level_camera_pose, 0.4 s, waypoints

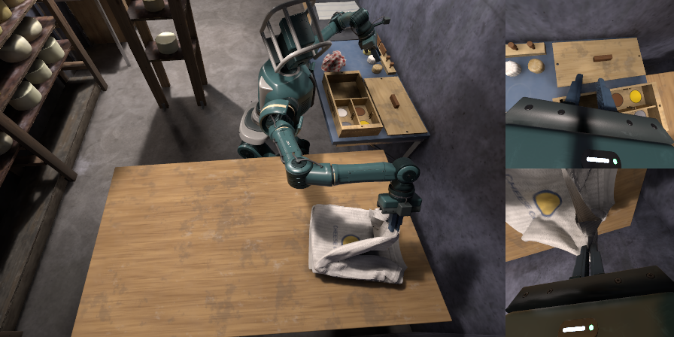R 437 823 273, 7 84 -53, 100 -6 3, 5. L 565 764 1073, 63 76 -18, -28 0 -96, 26. Base. Camera 1060, -2 85 52, 100 3 0
R609706318507584447600494503005 L641691518563576482472500404026 B500500500

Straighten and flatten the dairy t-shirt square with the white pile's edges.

R626730293516581444598481501006
